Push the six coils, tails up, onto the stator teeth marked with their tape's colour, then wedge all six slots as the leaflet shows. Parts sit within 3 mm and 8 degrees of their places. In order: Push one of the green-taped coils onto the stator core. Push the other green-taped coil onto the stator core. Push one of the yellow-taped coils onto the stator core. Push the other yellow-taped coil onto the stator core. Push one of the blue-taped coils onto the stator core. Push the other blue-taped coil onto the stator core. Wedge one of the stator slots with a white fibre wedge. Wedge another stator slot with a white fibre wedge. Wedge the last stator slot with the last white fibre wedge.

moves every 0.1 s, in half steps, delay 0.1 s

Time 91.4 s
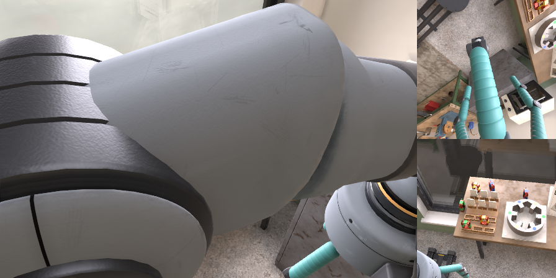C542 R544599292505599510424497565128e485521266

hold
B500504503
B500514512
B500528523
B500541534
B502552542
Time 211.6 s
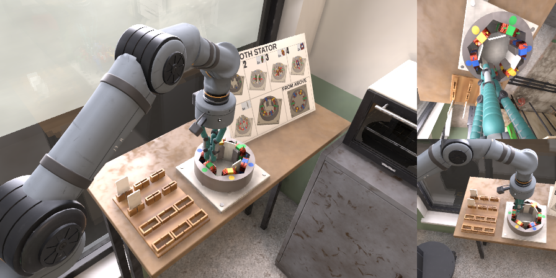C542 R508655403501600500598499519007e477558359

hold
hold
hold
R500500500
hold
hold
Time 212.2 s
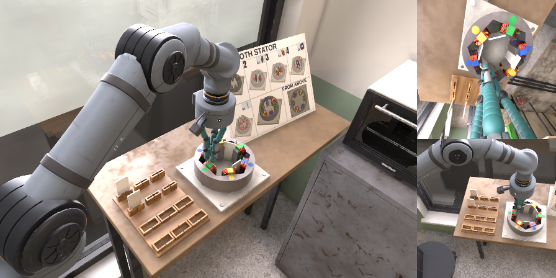C542 R508655403501600500598499519007e477558359

hold
R500500500500500500511
hold
hold
hold
R500500500
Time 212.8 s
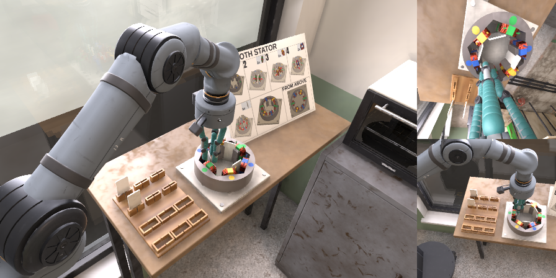C542 R508655403501600500598499519018e477558359

R500498502
R500492502498500500509
R500476500
R500454500
R498432500
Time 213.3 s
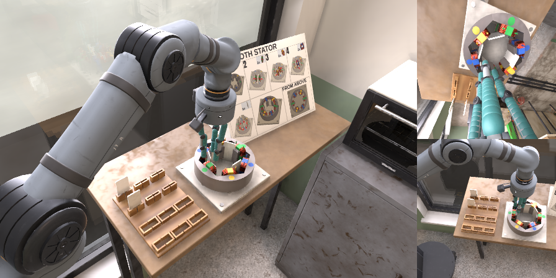C542 R508652404500600500598500519028e477557359

R495416497500502500500
R484408493500510500500
R470406486500516500500
R452412480498524500500
R441420475498530500500
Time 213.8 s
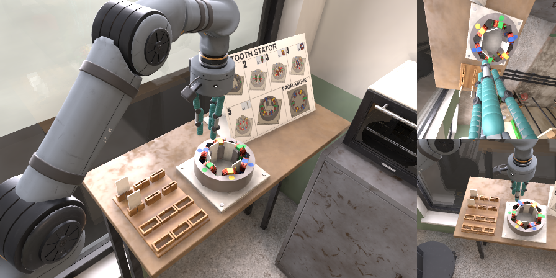C542 R504628402501600501599499511027e472547354

R434440474498532500500
R434460472499534502500
R436480472499534502500
R436494472499534502500
R434504472498532500500
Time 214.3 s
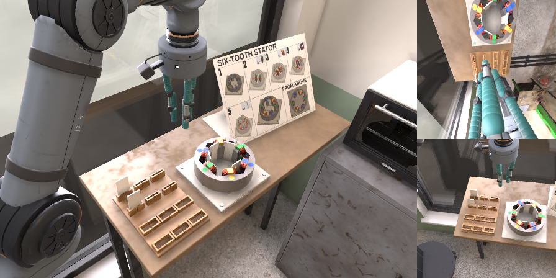C542 R487616395501600501598500480027e459534345

R434512472498532500500
R434528472499534502500
R436548472499534502500
R436570472498532500500
R436582474498532500500
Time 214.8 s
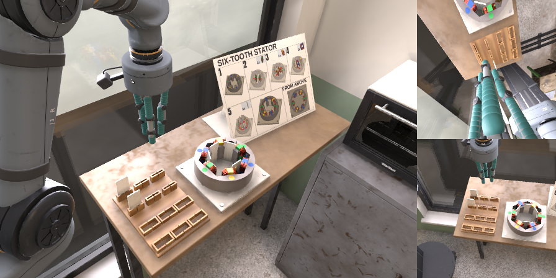C542 R469624388500600501587500451027e448528338

R434588474500534500500
R438584473500534500500
R445570476500528502500
R454552480500522502500
R473530488500514500500
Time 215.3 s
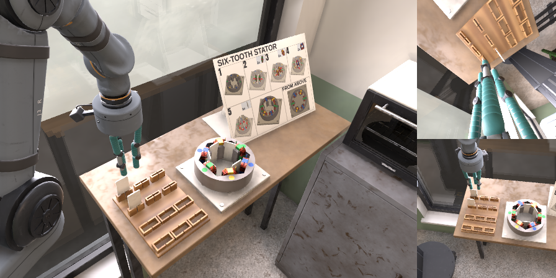C542 R453646381500600500570500429027e441528343

R486514493500508500500
hold
hold
hold
hold
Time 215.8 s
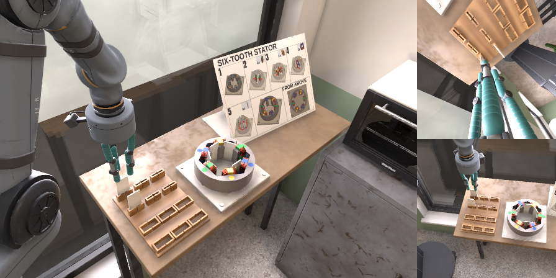C542 R450649380500600500566500425027e439529345

R498502500
R496508501502502500500
R496518501
R498526500
R498530500
R498528500
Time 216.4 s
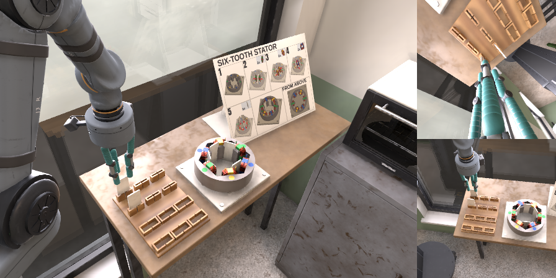C542 R449652380500600501566501424027e440530348

R500518500
R500510500
hold
hold
hold
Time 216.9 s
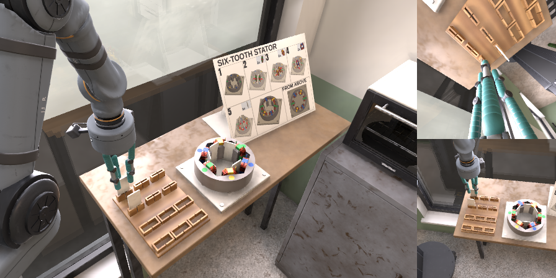C542 R449657380500600501565501424027e441532351

R500500500500500500473
hold
hold
hold
hold
hold
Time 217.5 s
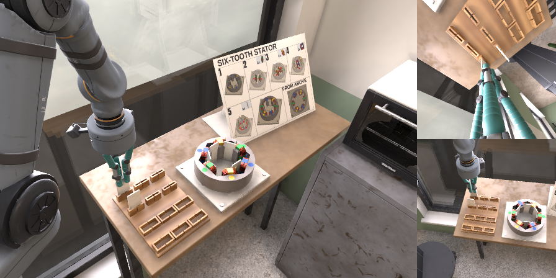C542 R449657380500600501565501424009e441532351

hold
hold
R500496500
R500490500
R500474500
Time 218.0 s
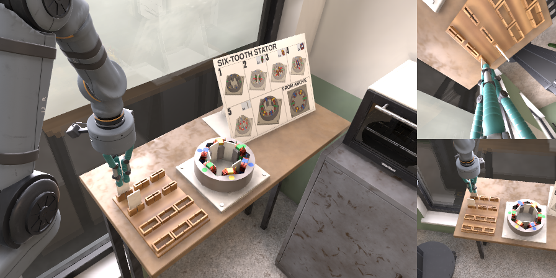C542 R449657380500600501565501424007e441532351

R500448500
R504424501500496500500
R511410502500490500500
R522416505498480500500
R533434509498470500500
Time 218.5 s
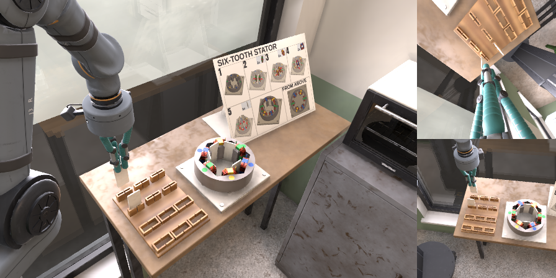C542 R450641380500600502568501427007e438526339

R542458511498464500500
R544482512498462500500
R544496510500462500500
R542500511500462500500
R544500510502462500500
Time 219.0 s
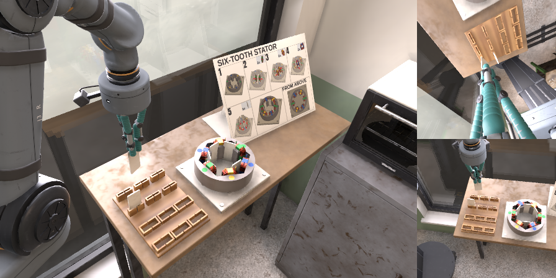C542 R460631383500600501588501452007e443526336

R544500512502460500500
R542500511500462500500
R544500510500462498500
R544500510502462500500
R542500511502462500500
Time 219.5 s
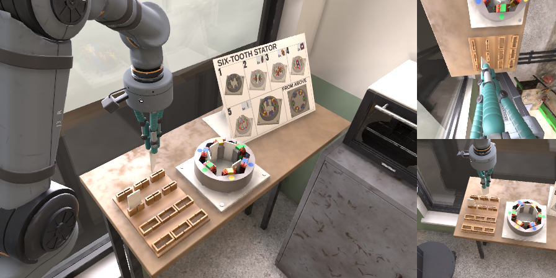C542 R472631386500600500599500486007e451528339

R542500511502462500500
R542500513500462500500
R542500513500462500500
R544502510500462498500
R542500511502462500500
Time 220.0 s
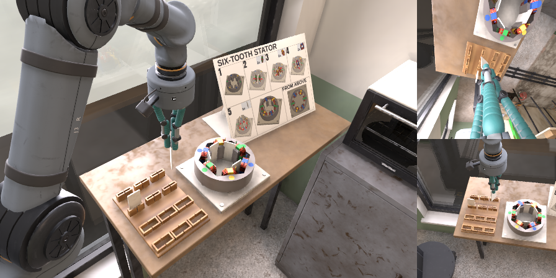C542 R484631389499600500597501522007e459532342

R542500511502460500500
R542500511502460500500
R544500510500462500500
R544500512500462500500
R544500512501462498500
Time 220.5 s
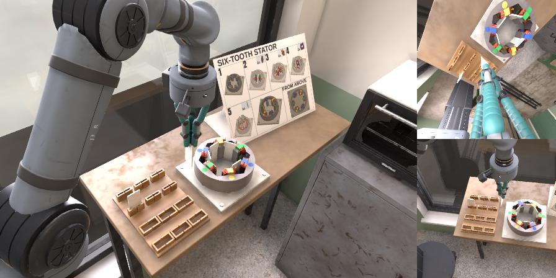C542 R495631391499600500583501556007e467537344

R542500511501462498500
R542500511500462500500
R542502511500462500500
R542502511502462500500
R540510511502464500500
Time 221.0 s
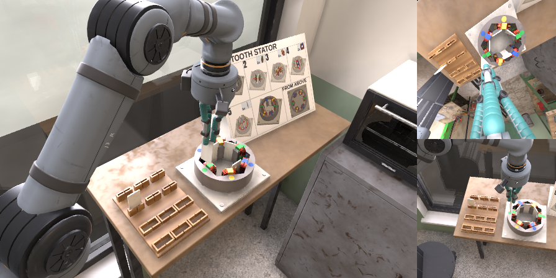C542 R506631394499600500558501582007e474544348

R537524510500466500500
R530530507500472498500
R520528506501484498500
R509518502502492500500
hold
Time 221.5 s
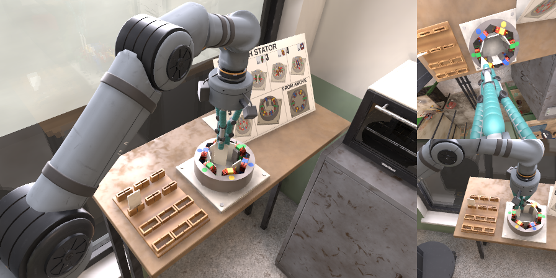C542 R515636396500600500534500594007e480551351

hold
hold
hold
hold
R500506502
R503512503
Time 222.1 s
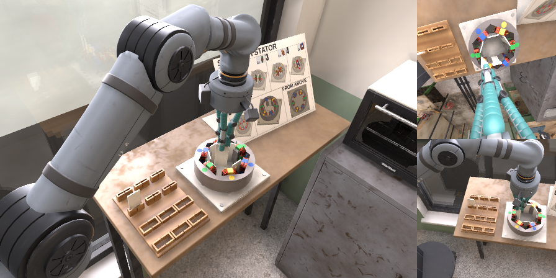C542 R515637396500600500532500595007e481552351

R503514503
R502512501
R501508498
R499504496
R498502492
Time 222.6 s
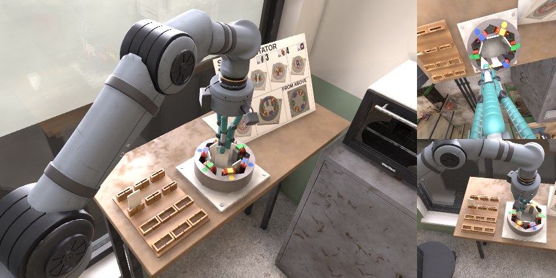C542 R516640397499600500532500595007e481553351

R498502490
R497504497
R499504504
R498504509
R502502510
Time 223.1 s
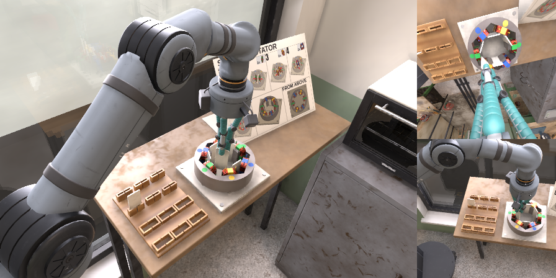C542 R515641396500600500532500595007e481552351

R501504504
R500508498
hold
hold
R500500500
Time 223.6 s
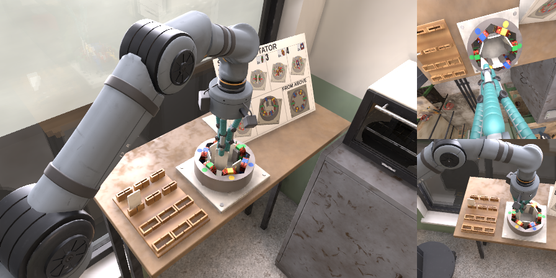C542 R516642396500600500532500595007e481553351

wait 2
R500502500
R500508500
R500518500
R500528500
R500540500500500498500
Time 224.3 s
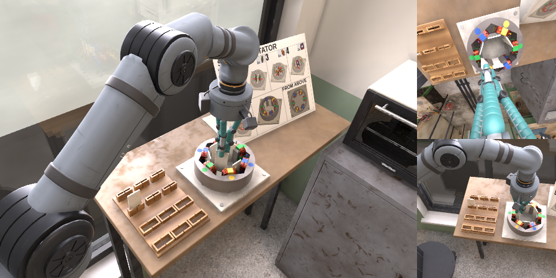C542 R516644396500600500532500595007e482554352

R500544500
R498542500
R500534500
R500520500
R500510500
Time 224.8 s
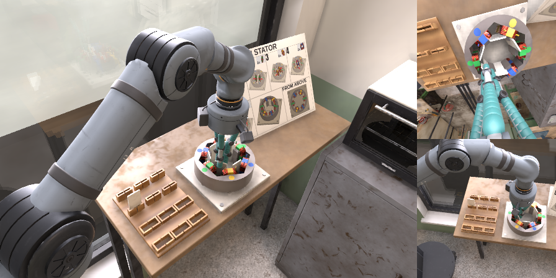C542 R515654396500600500532500595007e483557354

hold
hold
R500500500
hold
hold
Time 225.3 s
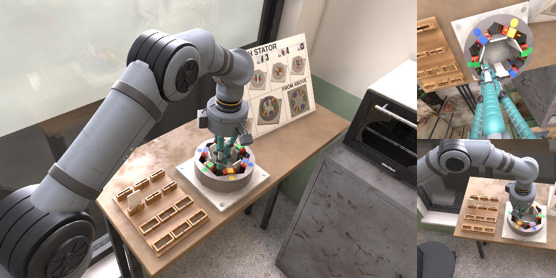C542 R515655396500600500532500595007e483558354

hold
R500500500500500500511
hold
hold
hold
hold
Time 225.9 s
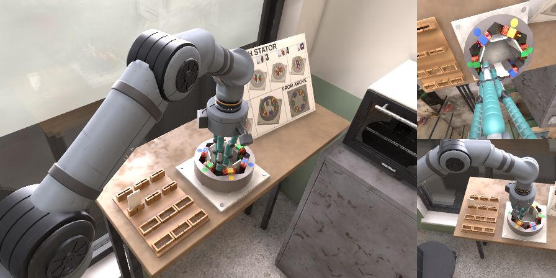C542 R515655396500600500532500595018e483557354

hold
R500498500
R500494500
R500480500500500500509
R500456500500502500500
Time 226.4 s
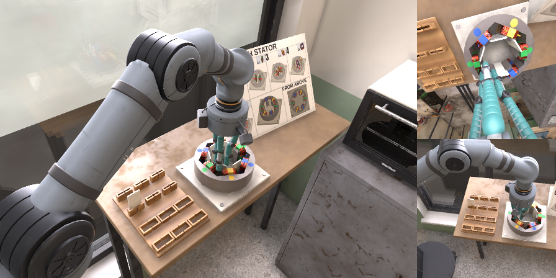C542 R515655396500600500532500595018e483557354

R495440497500508500500
R484442493498516500500
R477458489497524503500
R470478486497532503500
R468494485495536503500
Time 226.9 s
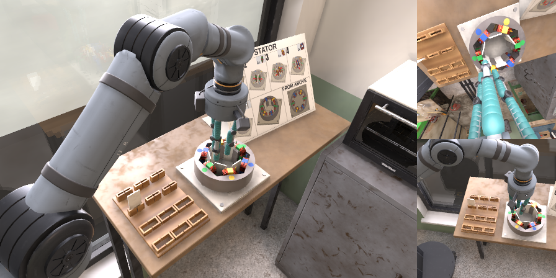C542 R513642395500600499543501590028e479550351

R465500483495538503500
R465500483495538503500
R465500483495538503500
R467500483495536503500
R465500483495536503500
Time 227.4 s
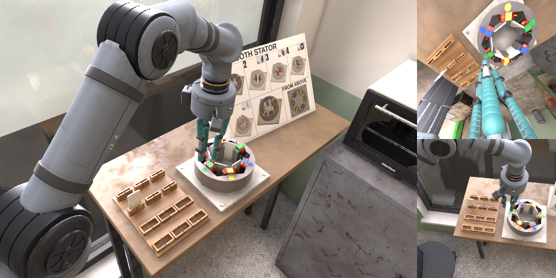C542 R504641391497600496571505570028e475545349

R465500483495538503500
R467500483494538501500
R467500483494536501500
R465500483494536501500
R465500483492538502500
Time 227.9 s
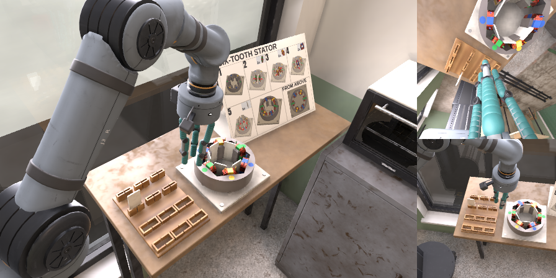C542 R494641386493600494591509541028e471541347

R465498483492538502500
R465498483492536502500
R465500483492536502500
R468500485492538502500
R468500485492536500500
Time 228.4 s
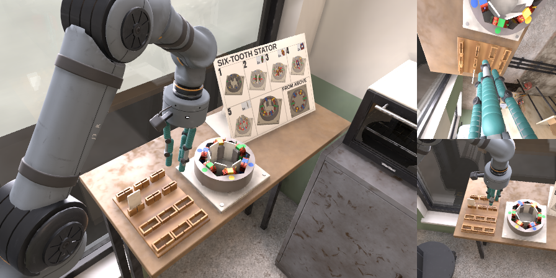C542 R485641382489599491599512506027e466538346

R467500483492536500500
R465500483492536500500
R465500483492536500500
R465500483492536500500
R467500483489536498500
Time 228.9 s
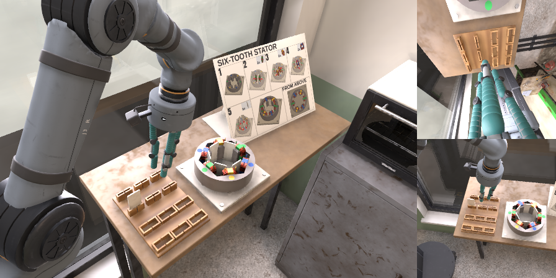C542 R476641378485598488595511471027e462535345

R467498483489538498500
R465500483489536498500
R465500483489536498500
R468506485491536498500
R472520486491532498500
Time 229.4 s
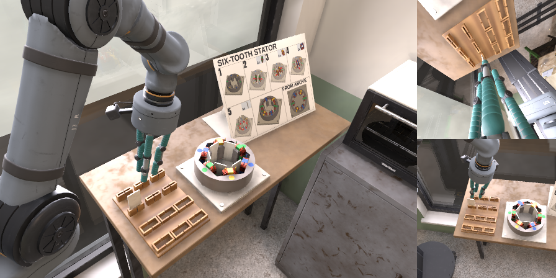C542 R467641373482597485580505440027e457533344

R474530487492526500500
R484530493494516501500
R493520497498508500500
R498508499
R500502498
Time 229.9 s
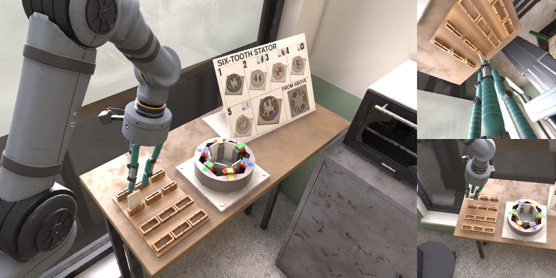C542 R461647371480596484565501424028e457534347

hold
hold
R500504498500500498500
R499508496
R495518495
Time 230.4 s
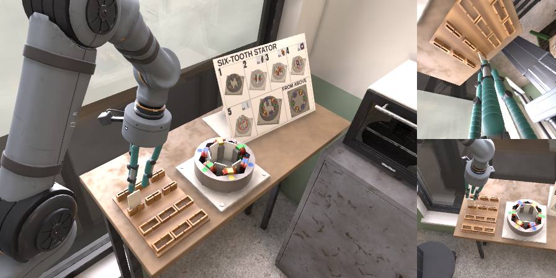C542 R461648370480597484565501424027e456534347

R492530494
R495536495
R495534495
R495522495
R497510497
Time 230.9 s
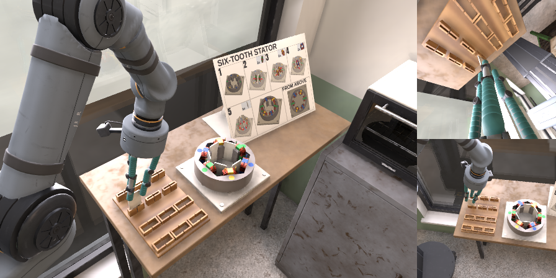C542 R460655369480597483565500424028e458537351

R500504498
hold
hold
R500500502502500500473
hold
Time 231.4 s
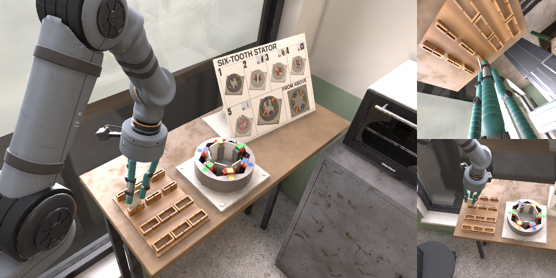C542 R459657368480597484565500424028e458537351

hold
hold
hold
hold
hold
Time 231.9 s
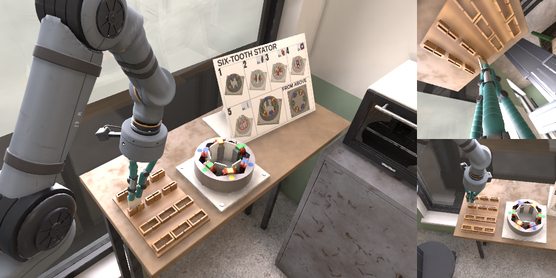C542 R459657369481597484565501424008e458537351

hold
R500498500
R500494500
R500486500
R500464500
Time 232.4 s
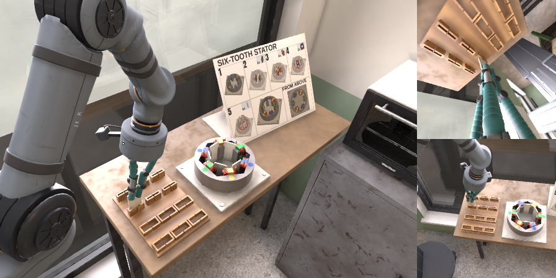C542 R459656369481597484565501424008e458537351

R500440500
R507420503498506499500
R514412507497512497500
R526422514499522496500
R536440520499530494500
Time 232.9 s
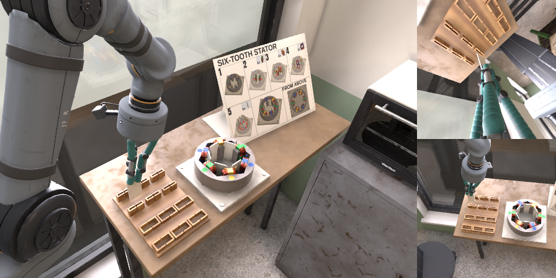C542 R461640369482597485562500422007e453530341

R540466523499534494500
R543486525501536494500
R543496525501536494500
R543500525501536494500
R543502525503536493500
